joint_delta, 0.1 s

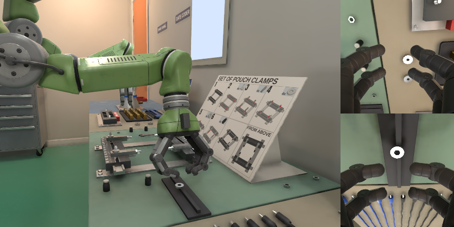R joints 1 -27 65 58 22 -118 37, 445 -281 48, 0 -31 -95, 100 0 0, 29, tips 18 -22 130, 18 23 131, -18 22 130, -18 -22 131. L joints 32 -10 55 69 118 151 -9, 428 413 129, 0 0 -100, 9 100 0, 33, tips 18 25 147, 18 -24 147, -18 -24 146, -18 25 147. Torso joints 765. Base. Camera 261 -711 273, 33 93 -18, 94 -33 1

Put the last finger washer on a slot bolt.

R496510478491485528495500t500499500i500500500m500500500r500500500 L500500500500500500500501t500500500i500499500m500500501r500499500 B500500500
